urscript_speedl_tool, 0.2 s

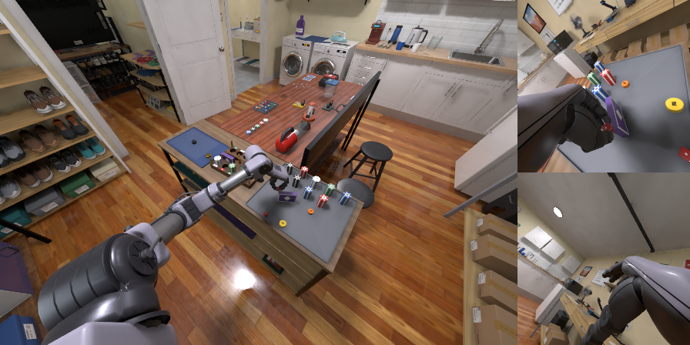R 263 569 -213, 76 47 45, 41 -88 24, 96, tips 15 -12 123, 26 105 124, 5 106 125, -16 106 122, -40 102 103. L 92 655 490, 0 100 -1, -99 0 -10, 11, tips 15 -33 124, 22 -60 126, 5 -60 125, -12 -43 56, -28 -39 51. Base. Head 59 48. Camera 759, 0 75 67, 100 0 0

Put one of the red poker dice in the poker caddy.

speedl(in_tool([0.000, 0.000, 0.000, 0.00, 0.00, 0.00]), a=5) # right
rq_move(0) # right
set_thumb([0.000, 0.000, 0.000]) # right
set_index([0.000, 0.000, 0.000]) # right
set_middle([0.000, 0.000, 0.000]) # right
set_ring([0.000, 0.000, 0.000]) # right
set_little([0.000, 0.000, 0.000]) # right
speedl(in_tool([-0.239, 0.129, -0.001, 0.00, -0.02, -0.82]), a=5) # left
rq_move(255) # left
set_thumb([0.000, 0.000, 0.000]) # left
set_index([0.000, 0.000, 0.000]) # left
set_middle([0.000, 0.000, 0.000]) # left
set_ring([0.000, 0.000, 0.000]) # left
set_little([0.000, 0.000, 0.000]) # left
set_base([0.000, 0.000, 0.00])
set_head([0.00, 0.00])
